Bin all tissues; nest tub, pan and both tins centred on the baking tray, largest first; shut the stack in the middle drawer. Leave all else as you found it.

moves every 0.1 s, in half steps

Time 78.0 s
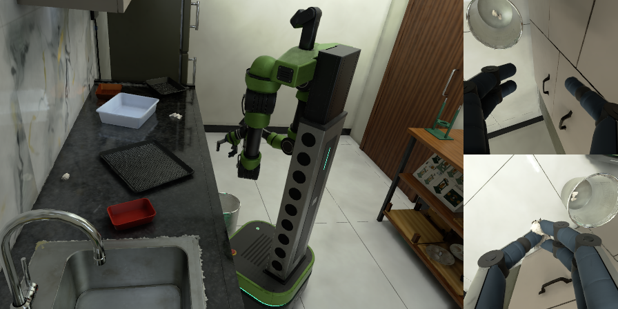C530 R554775741504600504465505406000t500493646i512506647m488505648e608714663 L515746685464591520407465494059t500539646i512463647m488463647e544713590

R427620382497482505500 L437338438487474516500
R425614379495482505500 L430340435486474514500
R422610375495482505500 L426344431486474513500
R420608376495482505500 L419348428488474510500
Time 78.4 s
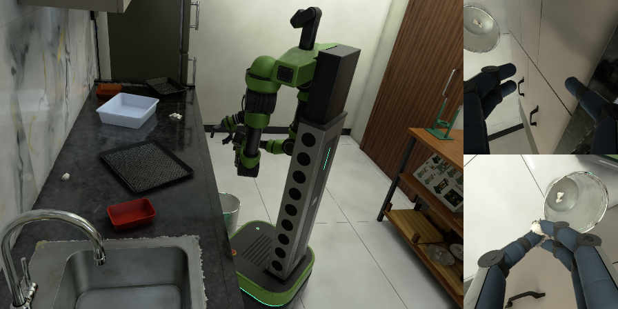C530 R543792724502600503473503404000t500493646i512506647m488505648e608714663 L506723677456589510411457485059t500539646i512463647m488463647e543712594

R425612381496482503500 L414352425487474508500
R436628397496484503500 L408358422487472506500
R448630420496488503500 L404362421489472504500
R467596451 L399370418488472500500
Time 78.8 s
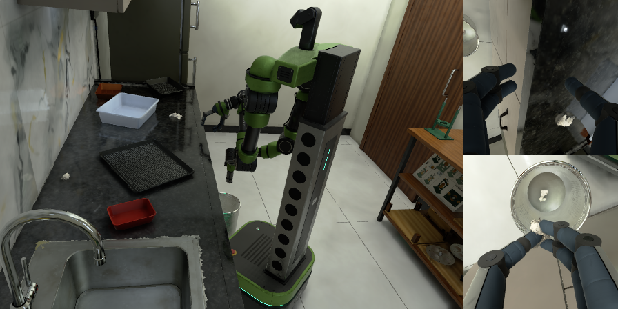C530 R530814705501600501483501401000t500493646i512506647m488505648e597714666 L490697663452588496416452475059t500539646i512463647m488463647e539710603

R484552474498496502500 L394376412489472498500
R496516490 L389384409489472496500
L385390406489474496500
L380398403489474494500
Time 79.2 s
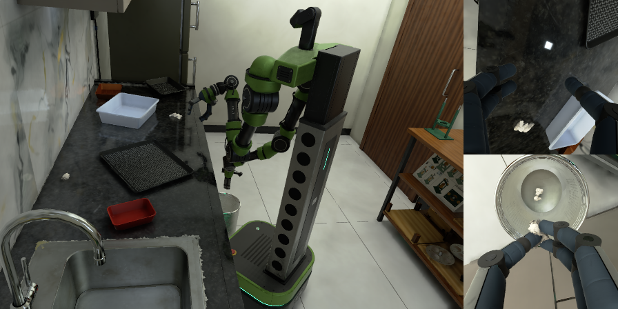C530 R528821702500600500485500401000t500493646i512506647m488505648e592713667 L472678649456588484419453465059t500539646i512463647m488463647e528704614

L376408399491476493500
L371420394492476491500
L368430390492478489500
L365440387494478489500
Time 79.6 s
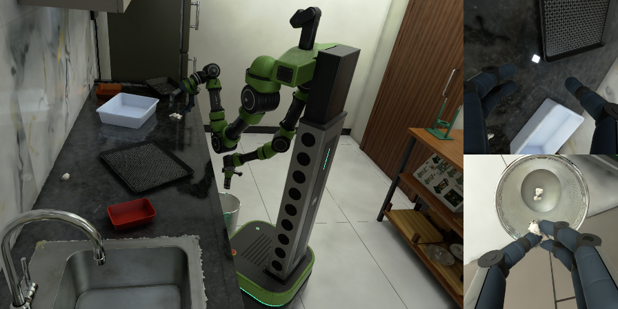C530 R528821702500600500485500401000t500493646i512506647m488505648e592713667 L451664633464589474422456456059t500539646i512463647m488463647e510696619

L363450385496480489500
L363462383496482489500
L362474381498484486500
L362488379500488486500
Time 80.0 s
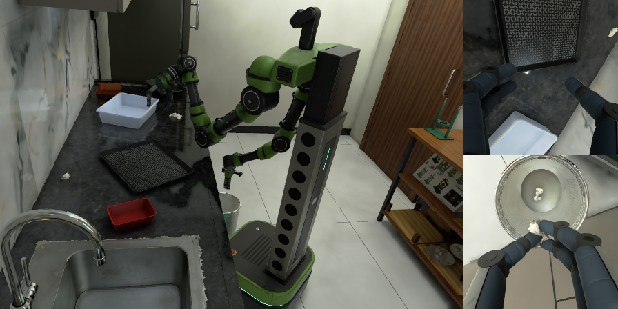C530 R528821702500600500485500401000t500493646i512506647m488505648e592713667 L429657615474591468424460449059t500539646i512463647m488463647e491688615

L362498377502490488500
L363510375502492489500
L365518375504492489500
L370530376507494491500
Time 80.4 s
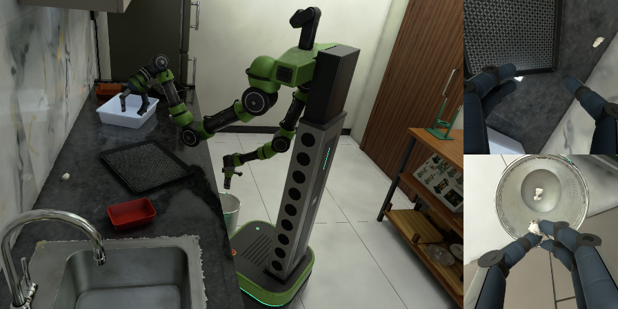C530 R528821702500600500485500401000t500493646i512506647m488505648e592713667 L406658595483593468424467444059t500539646i512463647m488463647e476681602

L372538376507498491500
L376548377509500494500
L380556376511502494500
L384566378514504498500
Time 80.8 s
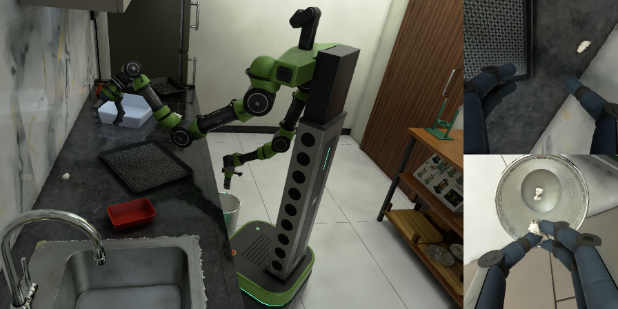C530 R528821702500600500485500401000t500493646i512506647m488505648e592713667 L385665575489595471423474442059t500539646i512463647m488463647e467675589

L388574377514508500500
L392582378514510502500
L399592381517512505500
L408604388520514509500
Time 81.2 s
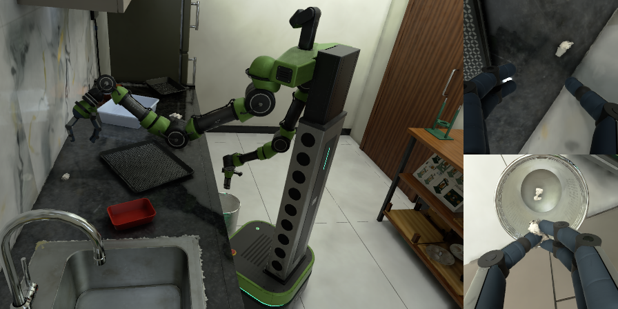C530 R528820701500600500485500401000t500493646i512506647m488505648e592713667 L367677555490597479420479444059t500539646i512463647m488463647e462669575

L423608402522514510500
L450582433
L474546468509506507500
hold
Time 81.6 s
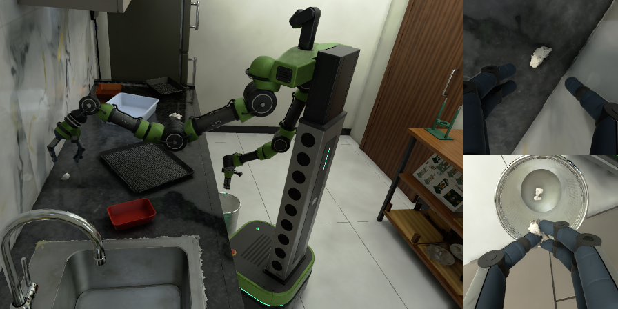C530 R528820701500600500485500401000t500493646i512506647m488505648e592713667 L356691541485598489418482446059t500539646i512463647m488463647e461667566

hold
hold
hold
hold
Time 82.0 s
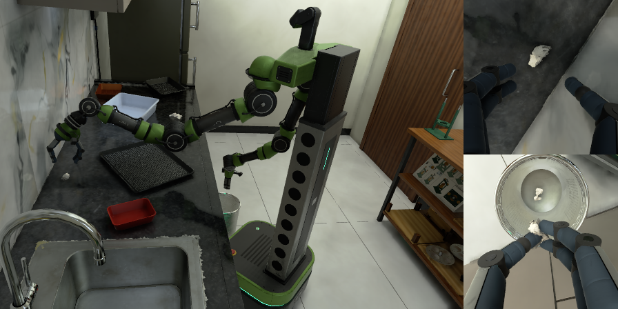C530 R528821702500600500485500401000t500493646i512506647m488505648e592713667 L356692542484598489417481447059t500539646i512463647m488463647e461667565

hold
R500502502 L503496506
hold
hold
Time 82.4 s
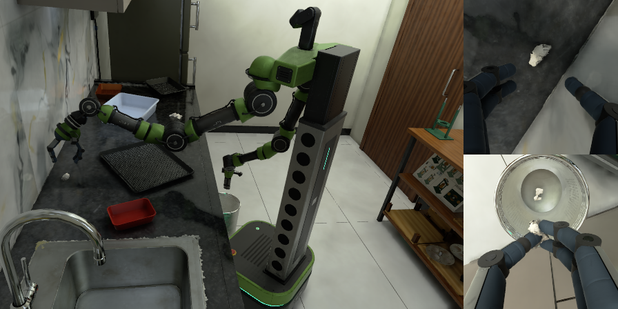C530 R528821702500600500485500401000t500493646i512506647m488505648e592713667 L356692542484598490417481447059t500539646i512463647m488463647e461667566

hold
hold
Rt500514494i500489495 L504496497519478505500t500496500i500504500m500504500
Rt500510495i500492496m500492496 L503494493536458510500t500495500i500505500m500505500
Rt500498498i500504498m500504498 L503492491551438516500t500495500i500505500m500505500
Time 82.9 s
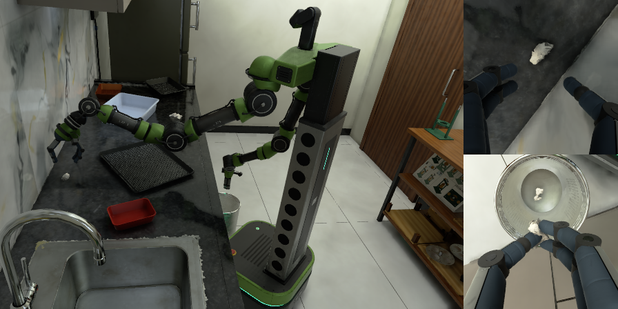C530 R528821702500600500485500401000t500493646i512506647m488505648e592713667 L356692542483598496423484438054t500536646i512465647m488465647e461666565

Rt500498499i500502499m500503499 L503492491554432517500t500498500i500501500m500501500
Rt500489500i500510499m500512499 L503490493554428519500t500496499i500503499m500503499
R500490500t500494500i500505500m500508500 L503492493552428520500t500497500i500503500m500503500
R494444501500498502500t500487500i500513500m500513500 L503492493550426522500t500496500i500503500m500503500
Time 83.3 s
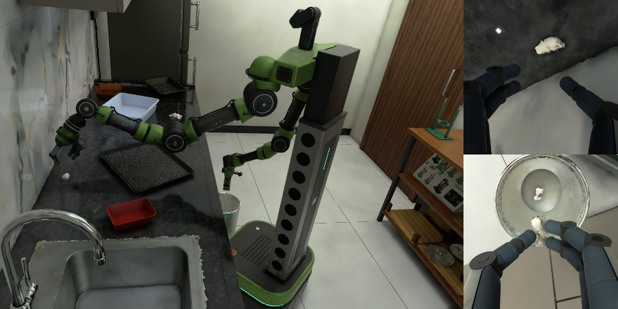C530 R528821702500600500485500401012t500485645i512514646m488514646e592713667 L355691541471594516454501411046t500532645i512469646m488469646e461666561

R488388500503496504500t500484500i500516500m500516500 L503494495548426522500t500499500
R482346499503492504500t500479500i500522500m500522500 L505494495547424525500
R478326500503492504500t500476500i500524500m500525500 L505496495547424525500t500501500
R472322501502490502500t500483500 L506496497545426525500
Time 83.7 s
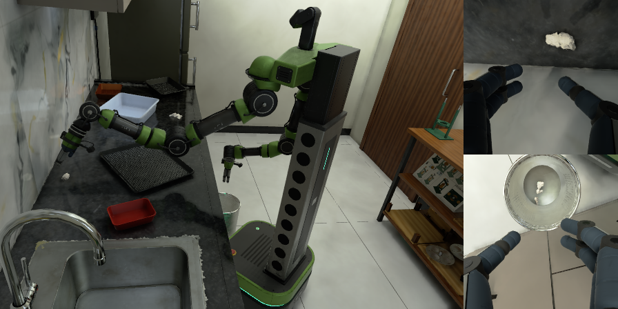C530 R525800702498600502488502401056t500462646i512536647m488536647e602714664 L355690541450584524492523403043t500531645i512470647m488470647e464670559

R468322503500490502500 L504498497545426525500
R465322506500488500500 L504498499545426527500
R465324508500486500500 L504498499545424527500
R459322511500486498500i500501500 L504498501545424527500
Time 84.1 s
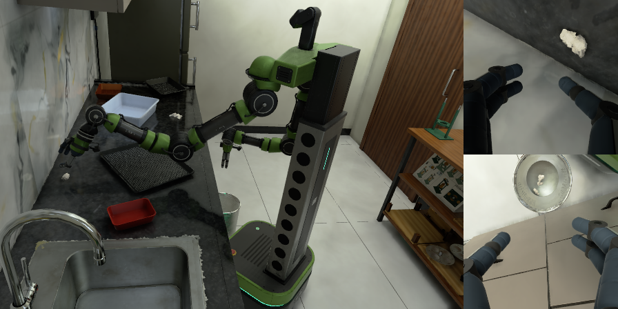C530 R519772703497600502494502400075t500453646i512545646m488546646e604714664 L355690540430569518525548416044t500531645i512470647m488470647e468676560

R456324514498484498500 L504496501545424527500
R450326515495484497500 L505498503545424527500
R444330518495484497500 L502498502545426527500
R437334521495482497500 L502500502545426525500
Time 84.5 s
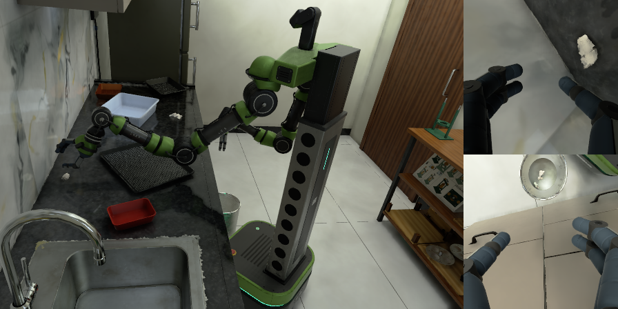C530 R511744705498600501503501400076t500453646i512546647m488546646e593713667 L355690540417555501546571447044t500531645i512470647m488470647e471681562

R429336522495482495500 L502498502545424525500
R417344524495482495500 L503500504547424525500
R405352524495482493500 L503498504547424525500
R388364523495482495500 L503498504547424525500
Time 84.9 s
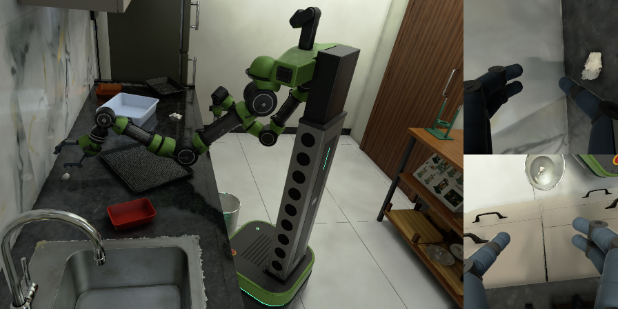C530 R498719709501600498513498401076t500453646i512546647m488546646e572706673 L355690540414546478550586488044t500531645i512470647m488470647e473683565

R375376519495484495500 L502498502546424523500
R362390513495488497500 L501498504548424522500
R351404507498492498500 L500496502548424520500
R343418498500494502500 L500498502548424520500
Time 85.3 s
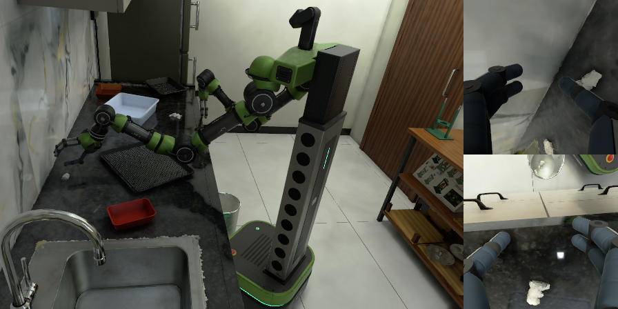C530 R480702712504600495520495402076t500453646i512546647m488546646e548691679 L354690540421545458537589525044t500531645i512470647m488470647e471681567

R339434493503498506500 L500498502550426518500
R337458485507502507500 L500498502550426518500
R346480479510506511500 L502496502551426516500
R391494482 L502498502551426514500
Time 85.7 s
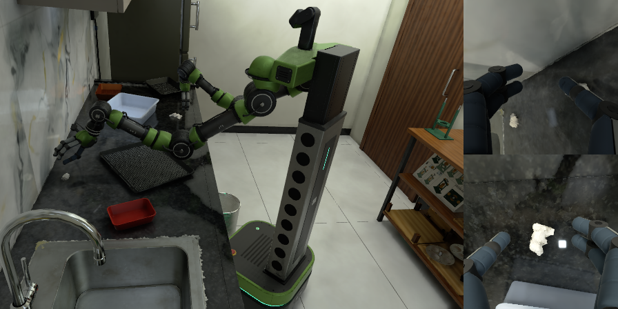C530 R450692710503600498521497402076t500453646i512546647m488546646e530671679 L354690540441553440507578563044t500531645i512470647m488470647e467677568

R441500488 L502498500553426513500
R481502497 L500498500553426513500
L502496498553424511500
L502498498552426509500
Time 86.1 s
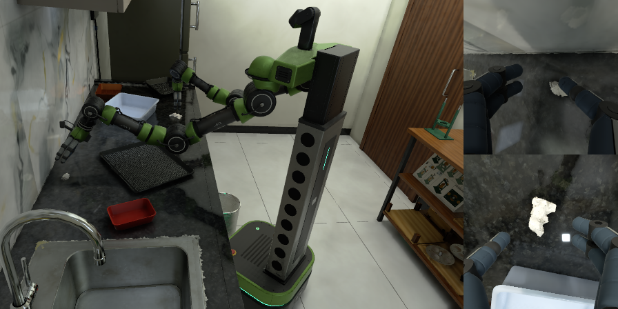C530 R442692709501600500519500402076t500453646i512546647m488546646e526665677 L354691540460567437477559577044t500531645i512470647m488470647e462670567

L502498498554426509500
L501500496554426509500
L501500496554426507500
L503500495556428507500
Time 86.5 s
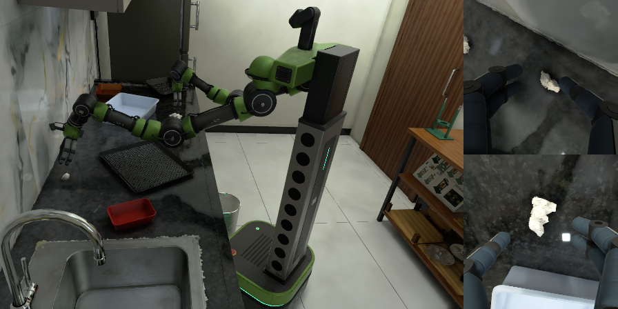C530 R442692709500600500519500402076t500453646i512546647m488546646e526665677 L354692539484585449438531572044t500531645i512470647m488470647e458661564

L503500495556428507500
L503500495558428506500
L505500491558428504500
L505502493557430503500
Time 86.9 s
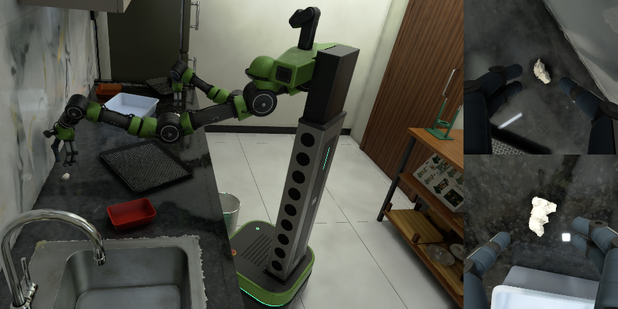C530 R442692709500600500519500402076t500453646i512546647m488546646e526665677 L355692539497597475413510548044t500531645i512470647m488470647e456654559

L505502491555434503500
L505502495541452501500
hold
hold
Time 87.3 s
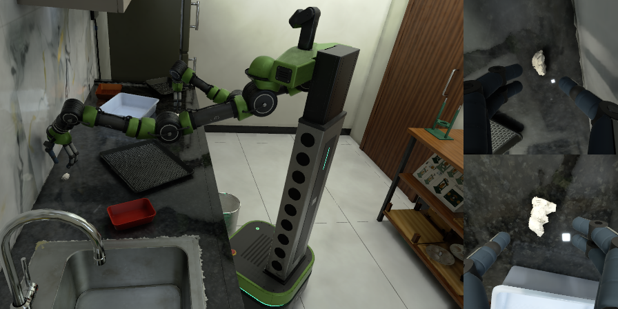C530 R442692709500600500519500402076t500453646i512546647m488546646e526665677 L355693538501600500402501521044t500531645i512470647m488470647e456651554

hold
hold
hold
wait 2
R504498501 L506496501
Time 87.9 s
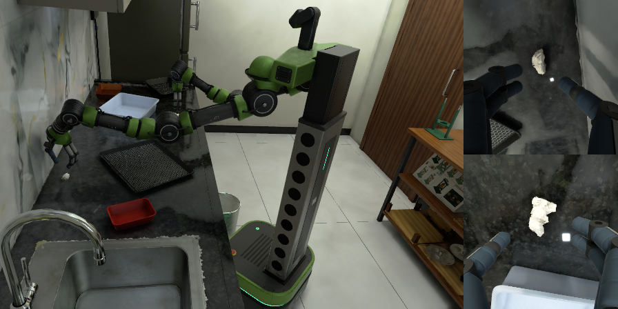C530 R442692709500600500519500402076t500453646i512546647m488546646e526665677 L355693538500600500402500520044t500531645i512470647m488470647e456652554

hold
hold
hold
R506528501500508500500t500504500i500496500m500496500 L506526501500494502500
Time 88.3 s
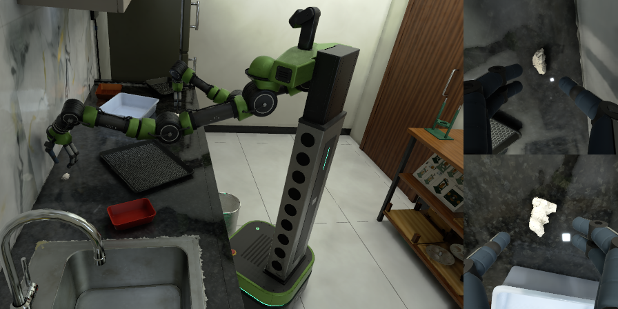C530 R442692709500600500519500402076t500453646i512546647m488546646e526665677 L355693538500600500402500520044t500531645i512470647m488470647e456652554

R506558501500514500500t500505500i500495500m500495500 L508556501500488502500t500496500i500503500m500503500
R507572503500514500500t500505500i500495500m500495500 L508570501500486500500t500498500i500502500m500502500
R504566501500510502500t500505500i500495500m500495500 L506564501500490500500t500496499i500503499m500503499
R504554501t500505500i500495500m500495500 L506554501t500498500i500503500m500502500
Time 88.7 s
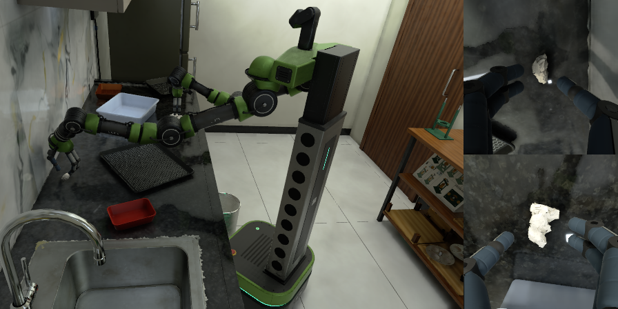C530 R443702709500600500513500401065t500459646i512540647m488541646e528668677 L356702538500600500401500514039t500528645i512472646m488472646e457656555

R504548501t500508500i500491500m500491500 L506548501t500497500i500502500m500502500
R504532499500502500500t500512500i500488500m500488500 L506532501i500502501m500502501
Rt500512500i500488500m500488500 Lt500496500i500504500m500504500
Rt500512500i500488500m500488500 Lt500496500m500505500
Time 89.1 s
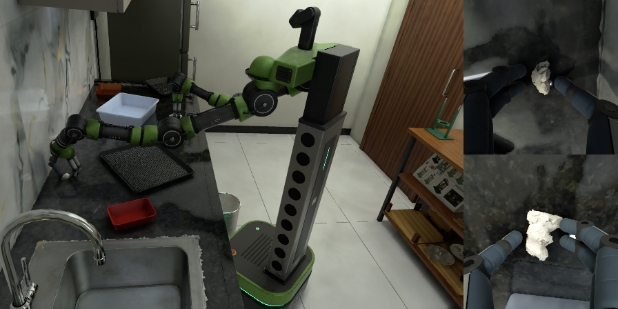C530 R443708710500600500512500401045t500468646i512531647m488531647e529669677 L356708538500600500401500513034t500526645i512474646m488474647e458658555

Rt500512500i500488500m500488500 Lt500496500i500505500m500505500
Ri500492500m500492500 Lt500496500m500505500
Rt500506498i500496499m500496499 Lt500496500i500505500m500505500
Rt500510497i500493498m500493498 Lt500496500i500505500m500505500
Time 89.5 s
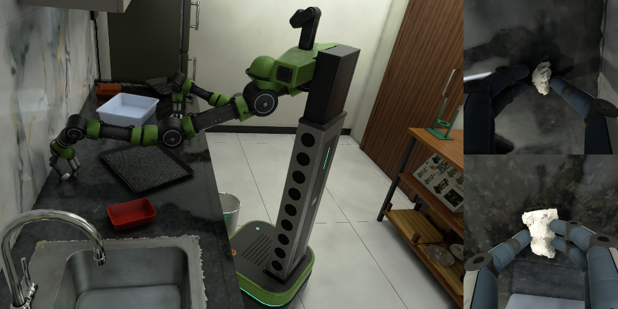C530 R443708709500600500511500401020t500481645i512518647m488519647e529669677 L356708538500600500401500513025t500520645i512478646m488478647e458658555

Rt500512495i500490497m500490497 Lt500496500i500505500m500505500
Rm500492498 Lt500496500i500505500m500505500
Rt500507498m500494498 Lt500496500i500505500m500505500
Ri500495499m500495499 Lt500496500i500505500m500505500
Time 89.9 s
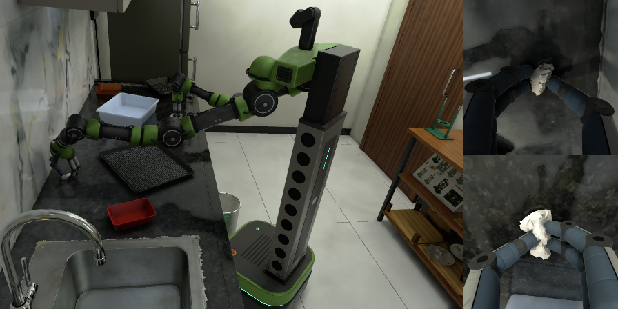C530 R443708709500600500511500401004t500491642i512512645m488512645e529669677 L356708538500600500401500513017t500515645i512483647m488480647e458658555

Lt500496500i500505500m500506500
Lt500496501i500505500
Rt500501501i500498500m500498500 Lt500496501i500505500m500506500
Rt500499501i500499500m500499500 Lt500495500i500506500m500506500
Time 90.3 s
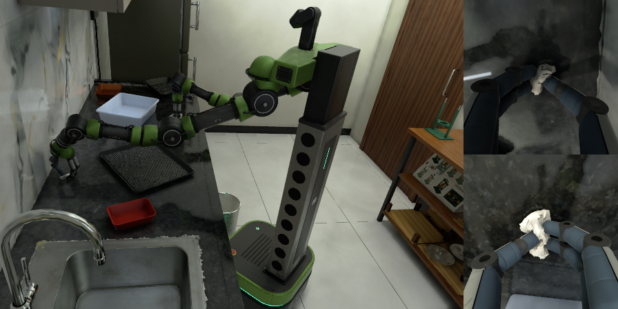C530 R443708709500600500511500401003t500491643i512511645m488511645e529669677 L356708538500600500401500513008t500511646i512488647m488484647e458657555

Rt500499501i500500501m500500501 L504506501t500494500i500506500m500506500
Rt500499501 Lt500494500i500506500m500506500
Rt500499501i500501500m500501500 Lt500494499i500507499m500506499
Lt500493499i500508499m500507499
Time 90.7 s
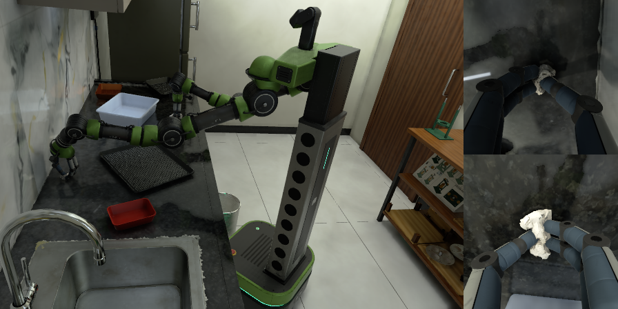C530 R443708709500600500511500401006t500489644i512512646m488512646e529669677 L356708538500600500401500513000t500507647i512490648m488489647e458658555

Lt500494499i500508499m500507499
Lt500498499i500508499
Rt500499500i500499500m500499500 Li500509498m500507499
L502510502500500500500m500508499
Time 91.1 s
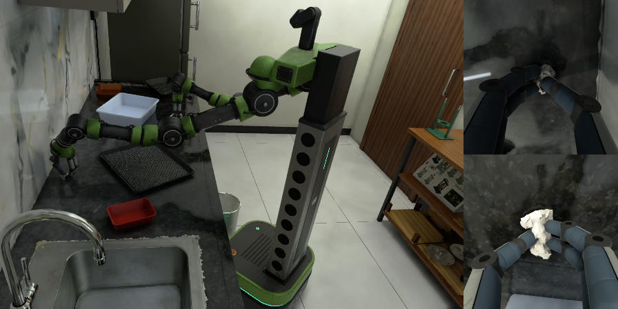C530 R443708709500600500511500401008t500488645i512513646m488513646e529669677 L356708538500600500401500513000t500507647i512492649m488492648e458658555

Lt500495498i500506498m500503499
Lt500490496i500509496m500506497
Lt500486494i500512495m500509495
Lt500484492i500514494m500512494
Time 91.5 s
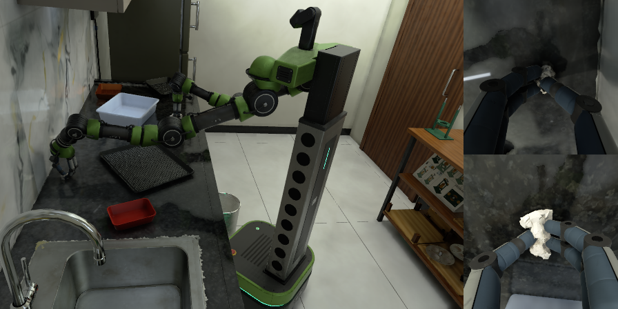C530 R443708709500600500511500401009t500487645i512512646m488513646e529669677 L356708538500600500401500513000t500506647i512493648m488494648e458658555

Rt500502500 L507502505
Rt500505499i500496499m500496499 L521472529494500499500m500511495
Rt500509497i500493498m500493498 L536434557488500500500
Rt500510495i500492497m500492497 L557404588482502501500
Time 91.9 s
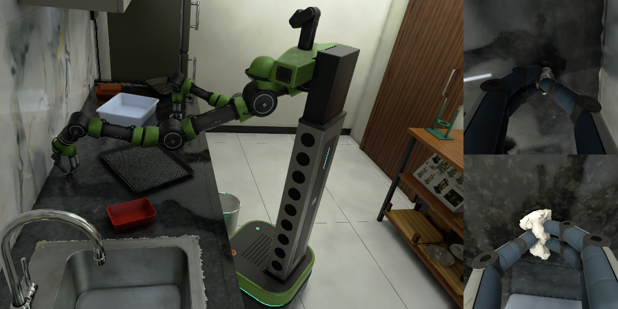C530 R443708709500600500511500401004t500490644i512511646m488511646e529669677 L358705541500600497401500513000t500505646i512493648m488494647e460662558

Rt500509496i500492497m500492497 L575392609480502501500
L588400627480504501500
L594410636480506501500
L597422640480508501500
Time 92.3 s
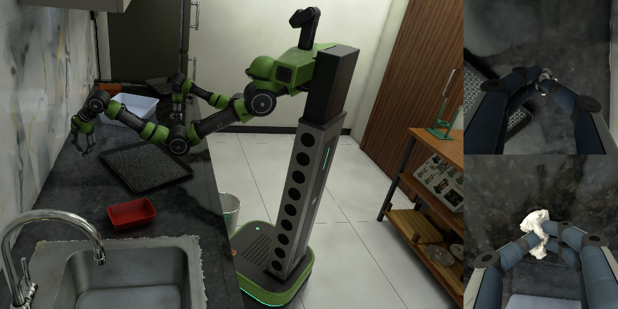C530 R443708710500600500511500401000t500493643i512509645m488509645e529669677 L370689560498599486401500515000t500505646i512493648m488494647e465674569

L599428642480510501500
R529476505500496502500 L601436641480514501500
R566444509498490502500 L603442641478516502500
R614434513499486504500 L607450640480518501500
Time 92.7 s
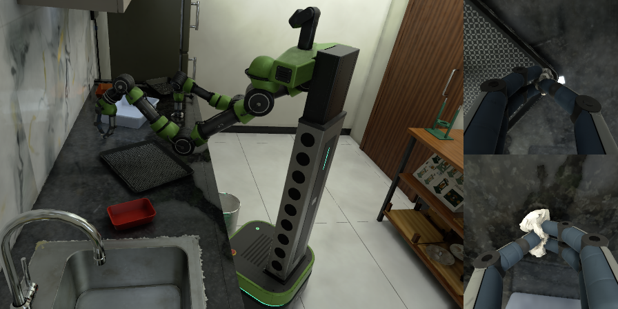C530 R446705710499600500513500401000t500493643i512509645m488509645e531673677 L385679582495597475402500522000t500505646i512493648m488494647e471681583

R648448514499484504500 L609454642480518503500
R638472511501488504500 L611460643480520503500
R592488507500492502500 L612466645480524503500
L614474645480526501500
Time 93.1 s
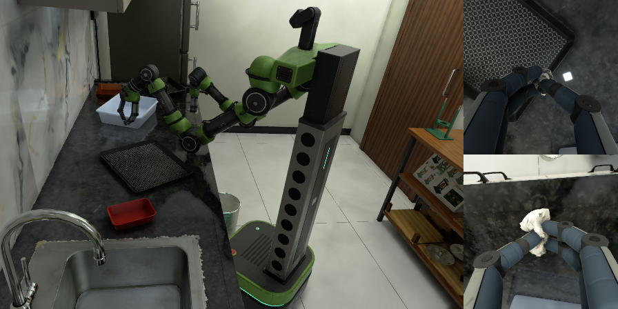C530 R466699712496600500520501402000t500493643i512509645m488509645e544688677 L403672604489593465406501533000t500505646i512493648m488494647e479685598

L613482643480528501500
L615490643480528501500
R504500499500500498500 L619496642480530503500
L598498613484526503500
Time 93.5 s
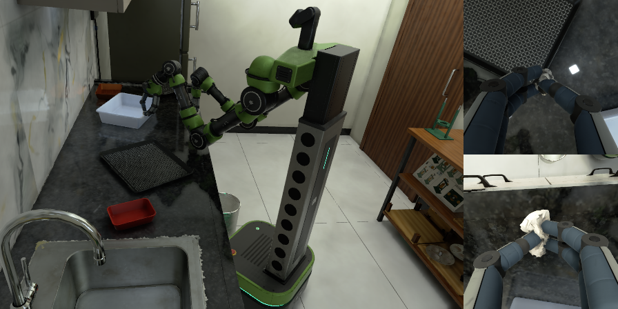C530 R467699712497600500521500402000t500493643i512509645m488509645e545688678 L421670627481589458412504547000t500505646i512493648m488494647e490689612

L565500570
hold
hold
hold
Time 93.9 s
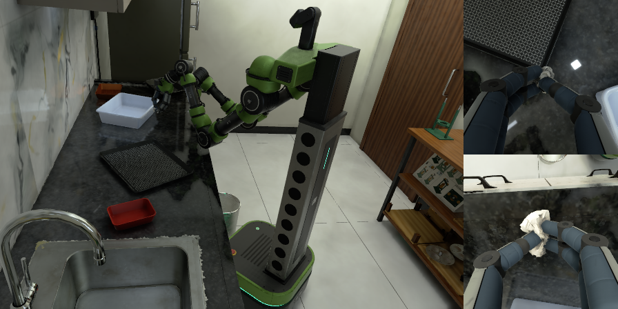C530 R468699712497600500521500402000t500493643i512509645m488509645e545688678 L429670636477586455416505553000t500505646i512493648m488494647e495690616

hold
hold
hold
hold
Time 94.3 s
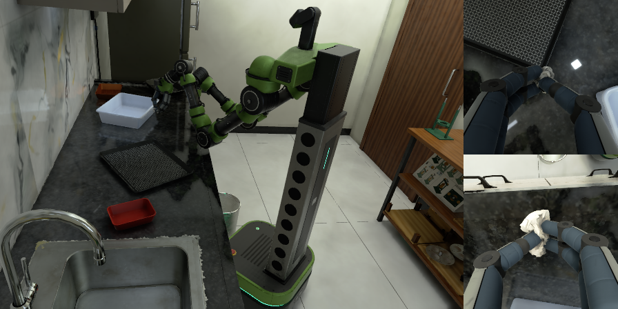C530 R468699712497600500521500402000t500493643i512509645m488509645e545688678 L429670636477587455416505553000t500505646i512493648m488494647e495690616

L500498498
hold
hold
hold
L512502502498502502500
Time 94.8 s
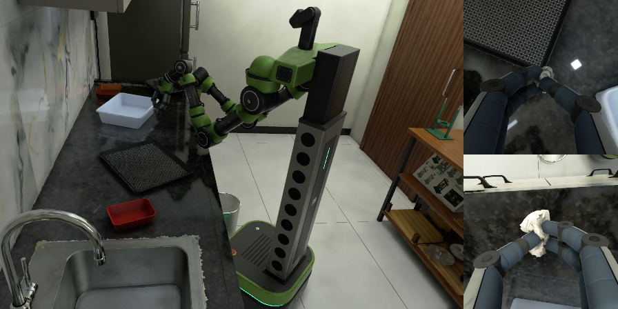C530 R468699712497600500521500402000t500493643i512509645m488509645e545688678 L428670636477587455415505553000t500505646i512493648m488494647e495690616

L557520511492512512500
L611542520486522523500
L654560523481530530500
L672566522478534528500
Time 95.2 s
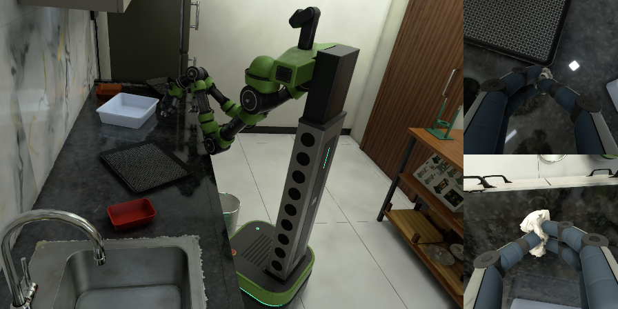C530 R468699712498600500521500402000t500493643i512509645m488509645e545688678 L441676638465581453421501561000t500505646i512493648m488494647e509699614

L675570517479538520500
L672572511479540510500
L667578506481542495500
L662584501481544483500
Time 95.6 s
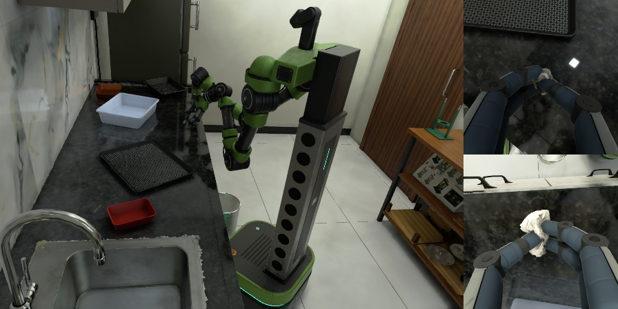C530 R468699712497600500521500402000t500493643i512509645m488509645e545688678 L468687640448572454436502577000t500505646i512493648m488494647e532710599

L658592498484546466500
L654600496488550451500
L642608500494550438500
L631616504498550429500
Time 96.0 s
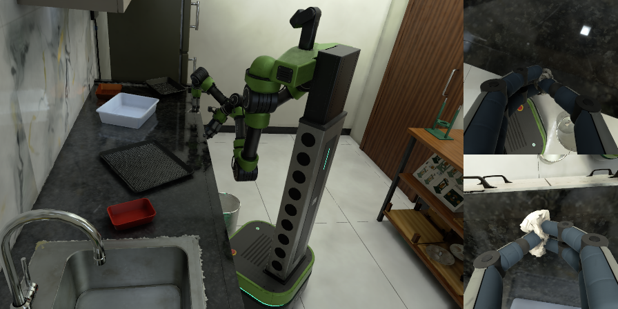C530 R468699712497600500521500402000t500493643i512509645m488509645e545688678 L493703640452580462461520590000t500505646i512493648m488494647e540714584

L616624515505548422500
L604632527509544419500
L591642544513540421500
L579648558518534426500
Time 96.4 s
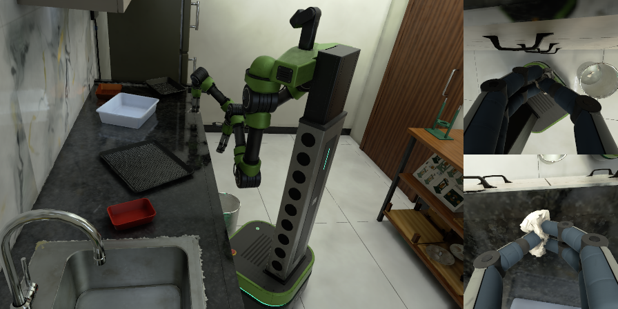C530 R468699712497600500521500402000t500493643i512509645m488509645e545688678 L511724644480594473496527596000t500505646i512494648m488494647e542714573

L563652573519526434500
L553652584519520444500
L540650595519514456500
L532648604519510466500
